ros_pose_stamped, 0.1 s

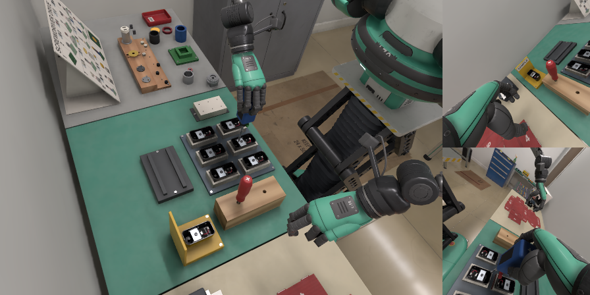R 389 -110 1018, -2 9 -100, 11 99 9, 36, tips 12 21 124, 22 71 125, 4 73 125, -13 65 122, -27 67 109. L 444 238 1011, -1 -3 -100, -97 26 0, 54, tips 15 -12 124, 23 -81 125, 6 -81 126, -10 -40 66, -21 -40 59. Base. Camera 775 337 1584, -35 -49 -80, -89 45 11
right_pose: {position: {x: 0.3890, y: -0.1103, z: 1.0176}, orientation: {x: -0.055, y: -0.997, z: -0.046, w: 0.011}}
right_gripper: {position: 0.0359}
right_thumb: {thumb_x: 0.0124, thumb_y: 0.0211, thumb_z: 0.1240}
right_index: {index_x: 0.0223, index_y: 0.0709, index_z: 0.1254}
right_middle: {middle_x: 0.0045, middle_y: 0.0730, middle_z: 0.1252}
right_ring: {ring_x: -0.0133, ring_y: 0.0654, ring_z: 0.1218}
right_little: {little_x: -0.0272, little_y: 0.0670, little_z: 0.1091}
left_pose: {position: {x: 0.4436, y: 0.2375, z: 1.0107}, orientation: {x: 0.607, y: -0.794, z: 0.007, w: 0.012}}
left_gripper: {position: 0.0538}
left_thumb: {thumb_x: 0.0151, thumb_y: -0.0122, thumb_z: 0.1243}
left_index: {index_x: 0.0235, index_y: -0.0809, index_z: 0.1251}
left_middle: {middle_x: 0.0061, middle_y: -0.0811, middle_z: 0.1255}
left_ring: {ring_x: -0.0098, ring_y: -0.0399, ring_z: 0.0661}
left_little: {little_x: -0.0210, little_y: -0.0395, little_z: 0.0595}
base: {forward: 0.0000, left: 0.0000, turn_left: 0.000}

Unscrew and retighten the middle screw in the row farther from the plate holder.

right_pose: {position: {x: 0.3704, y: -0.1229, z: 1.0112}, orientation: {x: 0.006, y: -0.999, z: -0.046, w: 0.019}}
right_gripper: {position: 0.0205}
right_thumb: {thumb_x: 0.0174, thumb_y: 0.0631, thumb_z: 0.1070}
right_index: {index_x: 0.0209, index_y: 0.0477, index_z: 0.1181}
right_middle: {middle_x: 0.0044, middle_y: 0.0590, middle_z: 0.1212}
right_ring: {ring_x: -0.0126, ring_y: 0.0640, ring_z: 0.1214}
right_little: {little_x: -0.0271, little_y: 0.0669, little_z: 0.1091}
left_pose: {position: {x: 0.4435, y: 0.2380, z: 1.0106}, orientation: {x: 0.607, y: -0.794, z: 0.007, w: 0.012}}
left_gripper: {position: 0.0539}
left_thumb: {thumb_x: 0.0151, thumb_y: -0.0117, thumb_z: 0.1243}
left_index: {index_x: 0.0235, index_y: -0.0811, index_z: 0.1251}
left_little: {little_x: -0.0207, little_y: -0.0395, little_z: 0.0596}
base: {forward: 0.0001, left: -0.0001, turn_left: 0.000}
